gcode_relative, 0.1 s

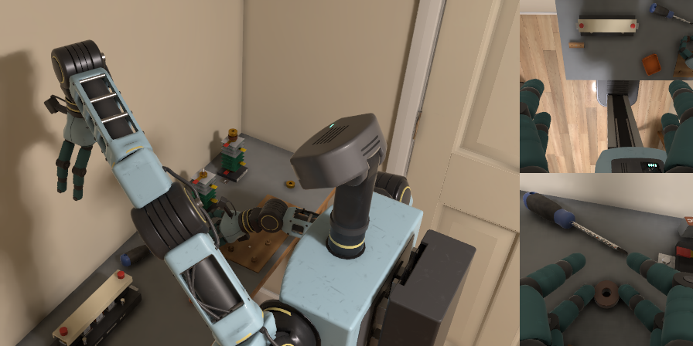R 535 -241 31, 82 27 -50, 31 -95 0, 37, tips 19 -27 131, 19 27 131, -19 20 133, -19 -20 132. L 505 119 514, 0 0 -100, 0 -100 0, 112, tips 19 66 131, 19 -66 131, -19 -66 131, -19 66 131. Base. Camera -214 786 1302, 38 -67 -64, -86 -51 3

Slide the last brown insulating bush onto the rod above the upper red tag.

T1 G91 G1 X-0.1 Y-0.9 Z13.2 A0.1 B0.1 C-0.5 S36.8
